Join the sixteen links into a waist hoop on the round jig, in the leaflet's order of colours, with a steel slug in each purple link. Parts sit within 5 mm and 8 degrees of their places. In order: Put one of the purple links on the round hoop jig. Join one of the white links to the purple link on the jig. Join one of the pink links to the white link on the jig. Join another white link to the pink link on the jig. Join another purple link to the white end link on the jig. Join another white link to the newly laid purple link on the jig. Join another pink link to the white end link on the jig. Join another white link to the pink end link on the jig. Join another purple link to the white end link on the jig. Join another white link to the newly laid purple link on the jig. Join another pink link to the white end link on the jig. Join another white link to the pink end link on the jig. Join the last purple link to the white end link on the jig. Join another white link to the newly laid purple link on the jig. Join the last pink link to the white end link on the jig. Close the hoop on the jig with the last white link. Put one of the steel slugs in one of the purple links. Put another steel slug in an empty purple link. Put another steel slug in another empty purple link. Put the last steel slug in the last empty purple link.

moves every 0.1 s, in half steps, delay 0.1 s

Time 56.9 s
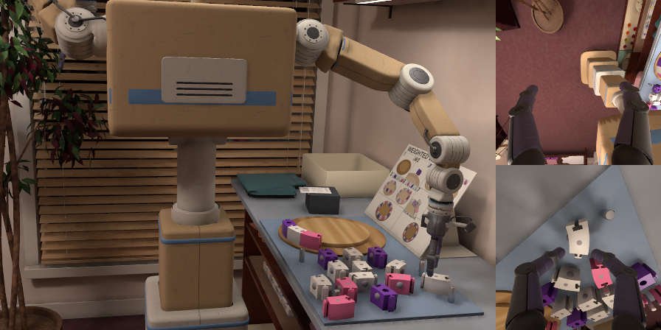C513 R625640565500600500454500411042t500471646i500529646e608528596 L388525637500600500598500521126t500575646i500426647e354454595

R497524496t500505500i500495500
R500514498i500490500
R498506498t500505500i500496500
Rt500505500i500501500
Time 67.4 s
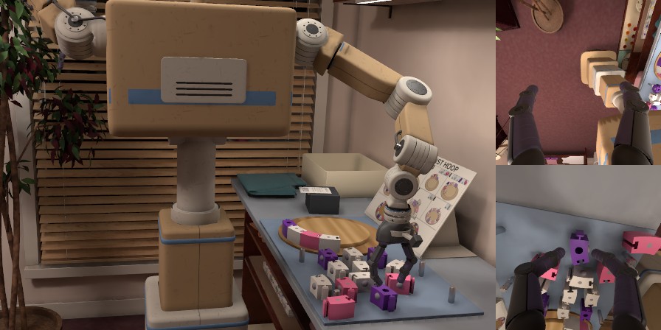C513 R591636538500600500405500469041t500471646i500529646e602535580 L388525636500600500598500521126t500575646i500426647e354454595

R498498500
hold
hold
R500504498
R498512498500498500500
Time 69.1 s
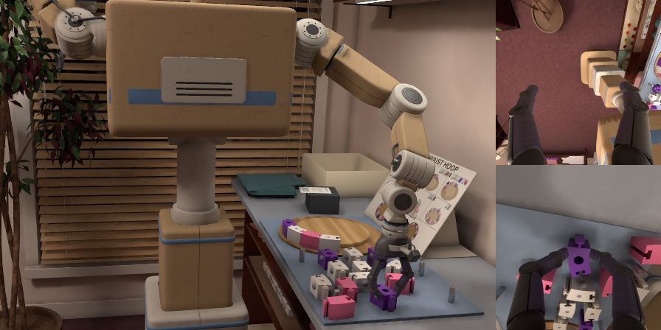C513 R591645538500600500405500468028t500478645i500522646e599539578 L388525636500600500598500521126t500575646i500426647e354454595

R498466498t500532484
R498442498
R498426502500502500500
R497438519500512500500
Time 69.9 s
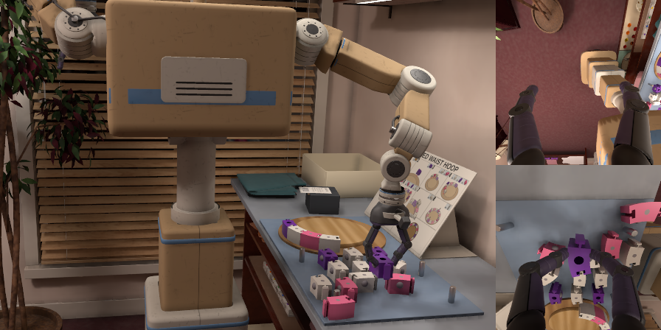C513 R589628549500600500400500492028t500479645i500523646e607529588 L388525636500600500598500521126t500575646i500426647e354454595

R481498614500572502500
R480498620500576502500
R481498616500576502500
R481496616500574502500
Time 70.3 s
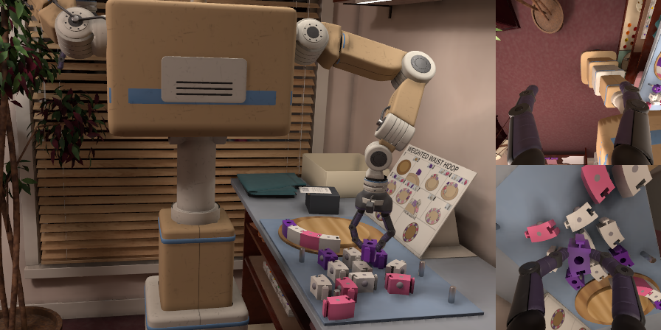C513 R585628574501600500411501545028t500479645i500523646e610520602 L388525637500600500598500521126t500575646i500426647e354454595

R482496620500576502500
R481498616500576500500
R483498614500574500500
R484496604500568500500
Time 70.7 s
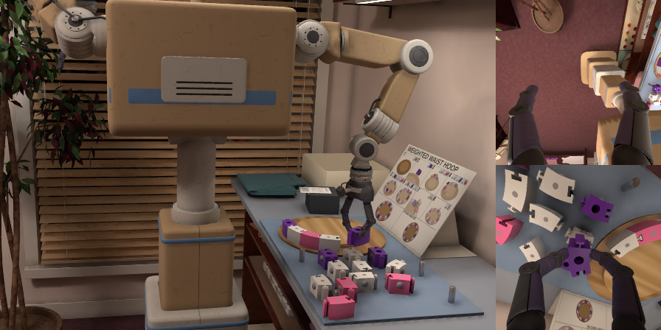C513 R581628601500600500449500586028t500479645i500523646e611511612 L388525637500600500598500521126t500575646i500426647e354454595

R487498585500556500500
R490506564500544500500
R494514541500530500500
R495512519500514500500
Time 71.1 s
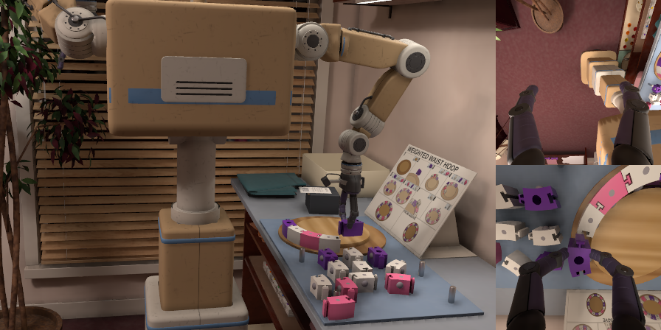C513 R579629618501600500485500599028t500479645i500523646e610511615 L388525637500600500598500521126t500575646i500426647e354454595

R496506503
R500500498
R500498498500500500500
hold
hold
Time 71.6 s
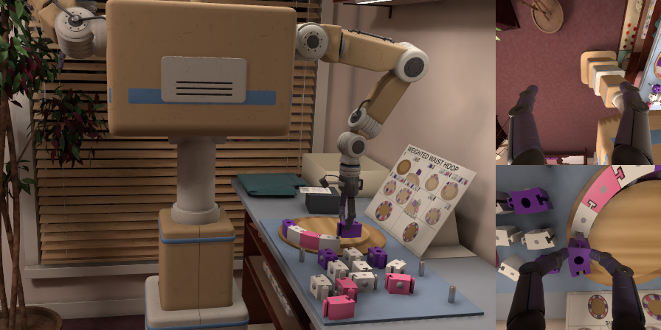C513 R579631620500600500489500599028t500479645i500523646e610513615 L388525637500600500598500521126t500575646i500426647e354454595

hold
hold
R497496496
R497496494
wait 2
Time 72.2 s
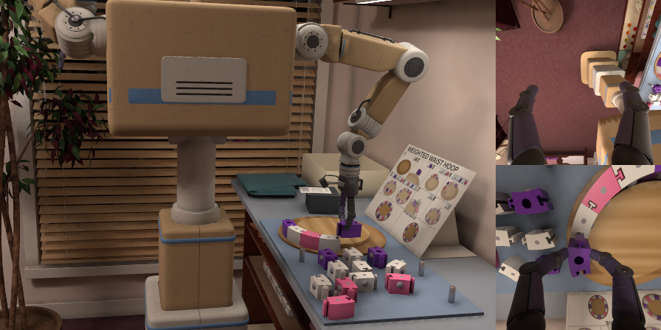C513 R579631620500600500489500599028t500479645i500523646e610513615 L388525637500600500598500521126t500575646i500426647e354454595

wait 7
R500500498502502500500
R500502498502504500500
R500502498502504498500
R498504498
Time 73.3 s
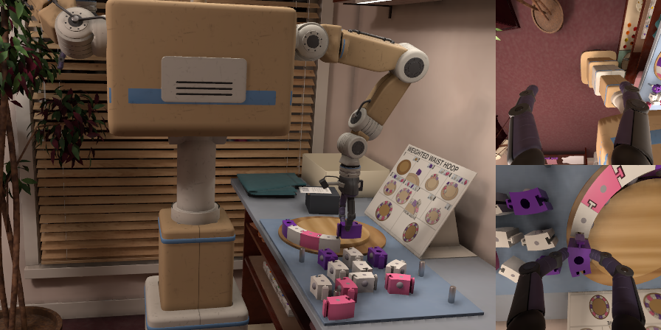C513 R579632620501600501491499600028t500479645i500523646e610514615 L388525637500600500598500521126t500575646i500426647e354454595

R498506498
R500506498
R500508498
R497508496
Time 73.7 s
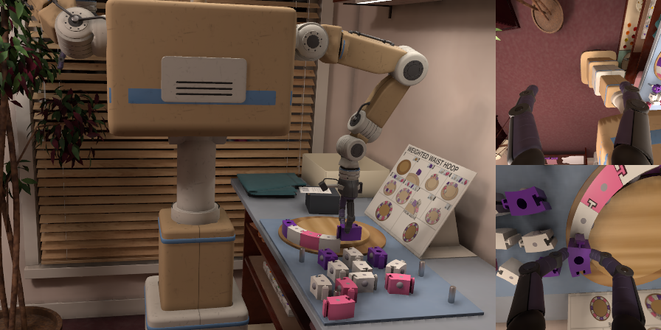C513 R579634620501600501491499600028t500479645i500523646e609515615 L388525637500600500598500521126t500575646i500426647e354454595

R497508496
R498508498500502500500
R500508498
R500506498
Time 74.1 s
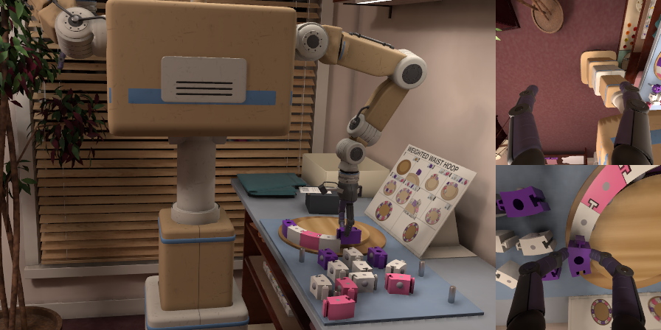C513 R579636620501600501492499600028t500479645i500523646e609518615 L388525637500600500598500521126t500575646i500426647e354454595

R497506496
R497508496
R500508498
R500508498
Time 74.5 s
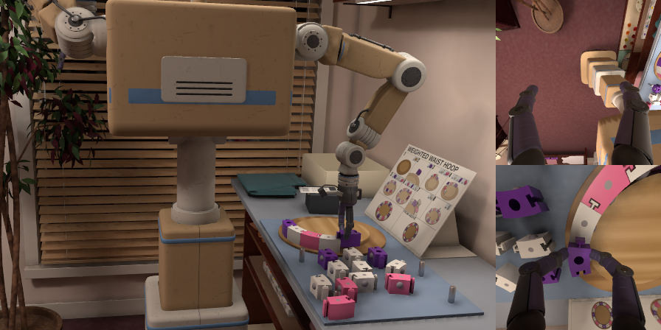C513 R579638619501600501492499600028t500479645i500523646e609520614 L388525637500600500598500521126t500575646i500426647e354454595

R498508498
R498508498
R500506498
R500506498
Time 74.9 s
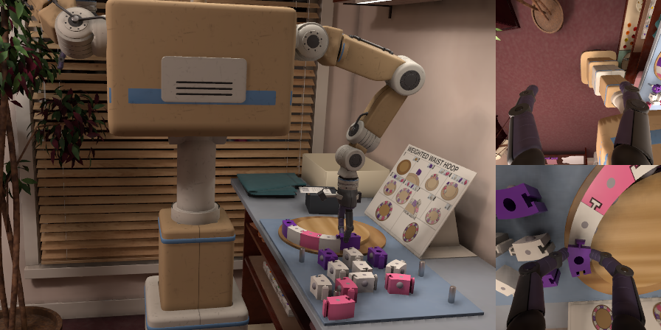C513 R578641620501600501492499600028t500479645i500523646e608522614 L388525637500600500598500521126t500575646i500426647e354454595

R500508498
R498506498
hold
hold
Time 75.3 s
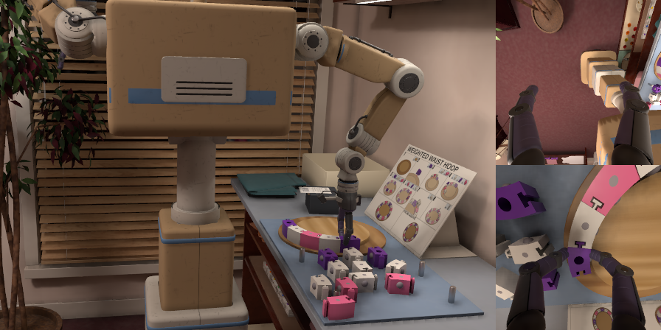C513 R578643620501600501492499600028t500479645i500523646e608524614 L388525637500600500598500521126t500575646i500426647e354454595

Rt500526489i500462480
Rt500510497i500484495
R500498498t500499500i500501500
Rt500497500i500503500
Rt500496500i500504500
hold
Ri500502500
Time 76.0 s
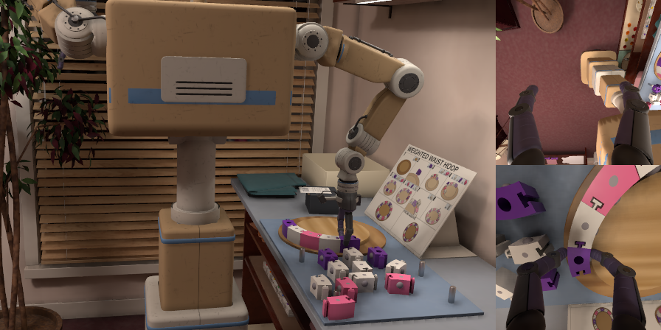C513 R578643620501600501492499600035t500475645i500526646e608524614 L388525637500600500598500521126t500575646i500426647e354454595

Rt500498500i500502500
R500496498
R500484498t500498500
R497470496
R497454492500496500500
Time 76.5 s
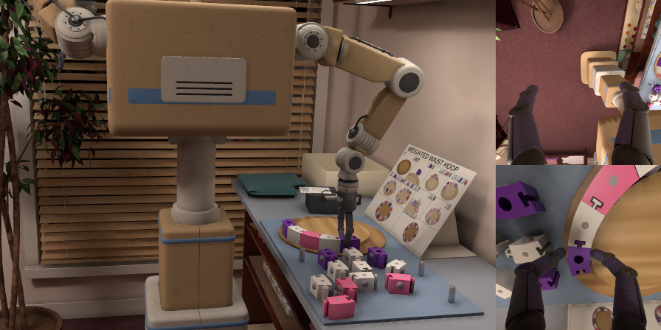C513 R579642620501600501492499600041t500472645i500528646e608523614 L388525637500600500598500521126t500575646i500426647e354454595

R494440485500490500500
R487450466500474500500
R477468445500456500500
R471486428500442502500
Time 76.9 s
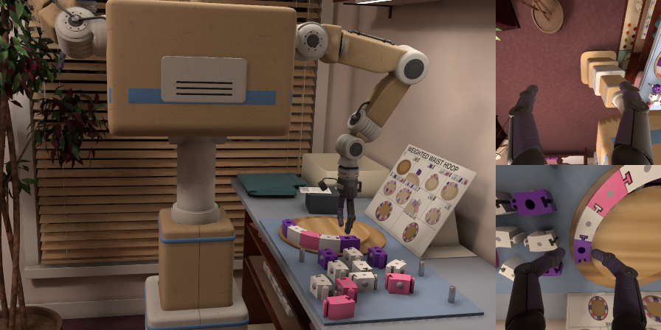C513 R577631616501600501482499598041t500471645i500529646e610514614 L388525637500600500598500521126t500575646i500426647e354454595

R465496418500434502500
R464498412500430500500
R464498412500428500500
R464498412502426500500
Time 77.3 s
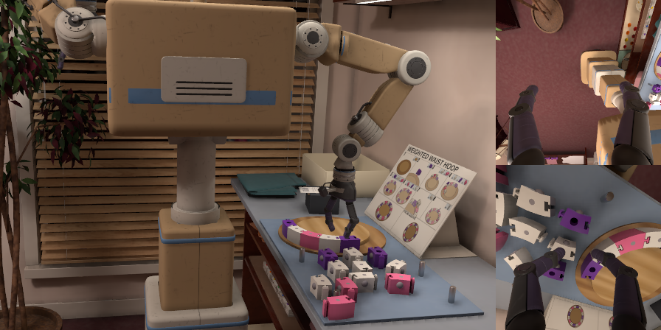C513 R570630600500600501440499580042t500471645i500529646e610518610 L388525637500600500598500521126t500575646i500426647e354454595

R464498412502426500500
R466498410502426498500e480564438
R466498412502428498500
R464498412502428498500
